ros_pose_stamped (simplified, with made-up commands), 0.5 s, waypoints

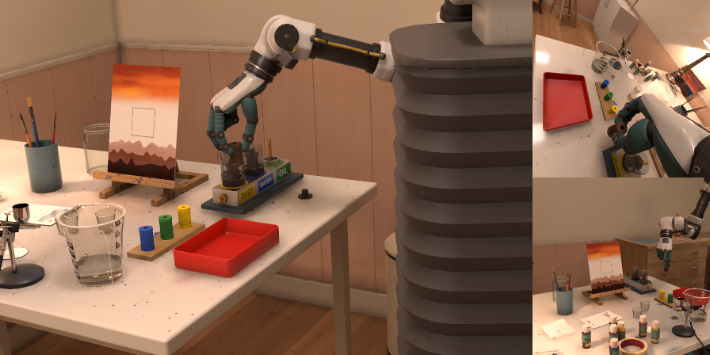R 428 -274 887, 0 0 -100, 94 35 0, 15, tips 14 32 124, 23 62 125, 6 63 125, -10 43 56, -22 41 51. Base. Camera 205 1306 1338, 10 -95 -31, -99 -9 -6
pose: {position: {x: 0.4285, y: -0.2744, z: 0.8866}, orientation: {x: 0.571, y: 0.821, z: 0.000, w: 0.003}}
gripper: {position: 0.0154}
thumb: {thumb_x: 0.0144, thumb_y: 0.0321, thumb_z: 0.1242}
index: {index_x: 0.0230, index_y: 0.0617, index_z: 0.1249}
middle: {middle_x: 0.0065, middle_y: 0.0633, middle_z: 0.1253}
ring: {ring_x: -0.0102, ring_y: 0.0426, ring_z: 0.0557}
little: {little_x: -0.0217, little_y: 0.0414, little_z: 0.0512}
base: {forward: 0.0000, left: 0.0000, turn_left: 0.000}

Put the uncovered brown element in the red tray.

pose: {position: {x: 0.4440, y: -0.1725, z: 0.8352}, orientation: {x: 0.383, y: 0.924, z: 0.002, w: 0.000}}
gripper: {position: 0.0009}
thumb: {thumb_x: 0.0167, thumb_y: 0.0590, thumb_z: 0.1133}
index: {index_x: 0.0217, index_y: 0.0496, index_z: 0.1207}
middle: {middle_x: 0.0054, middle_y: 0.0500, middle_z: 0.1195}
ring: {ring_x: -0.0105, ring_y: 0.0425, ring_z: 0.0555}
little: {little_x: -0.0212, little_y: 0.0410, little_z: 0.0518}
base: {forward: 0.0000, left: -0.0001, turn_left: 0.000}
